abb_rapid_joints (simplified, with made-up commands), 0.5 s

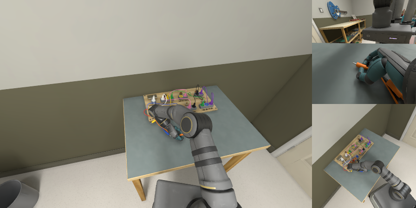R joints -13 66 27 70 -43 109 -127, 425 74 -1, 17 -75 -64, -98 -22 0, 3, tips 16 27 90, 16 47 91, 5 37 55. Torso joints 540. Base. Camera 19 171 654, 69 10 -71, 15 -99 0
MoveAbsJ [-12.7,65.7,27.0,70.1,-43.2,109.5,-127.1], v10, fine, tool0;
g_MoveTo 2.7;
Set_thumb [16.2,26.8,90.5];
Set_index [16.0,47.1,91.2];
Set_middle [5.3,37.1,55.4];
Set_torso [539.8];
Set_base [0.0,0.0,0.0];

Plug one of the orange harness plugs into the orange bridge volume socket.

MoveAbsJ [-13.6,61.6,24.8,72.1,-40.8,109.8,-128.7], v40, fine, tool0;
g_MoveTo 0.0;
Set_thumb [16.7,37.3,85.5];
Set_index [17.4,38.6,86.7];
Set_middle [5.4,37.6,53.9];
Set_torso [538.9];
Set_base [0.0,0.1,0.0];
